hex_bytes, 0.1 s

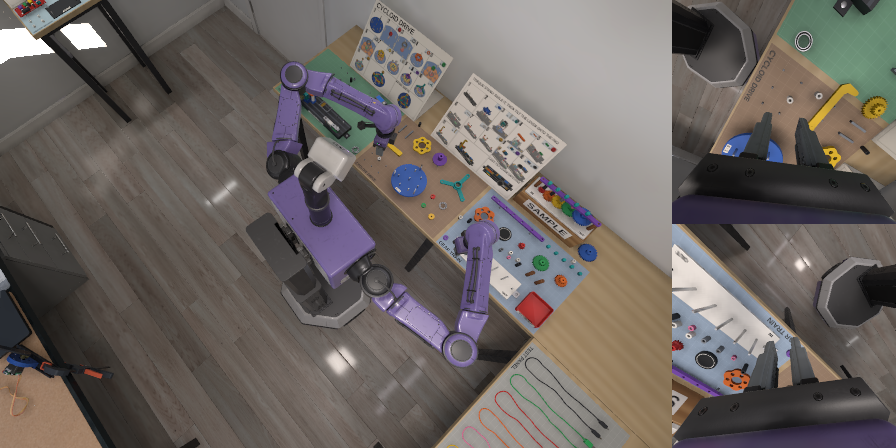R 397 1237 299, 0 100 0, -99 0 -15, 21. L 135 1252 722, -1 100 1, 41 0 91, 34. Base. Camera 1374, -3 95 31, 100 4 0

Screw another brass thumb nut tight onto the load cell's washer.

800800800800800800C6F6E177980A7F680879F9A3800800800
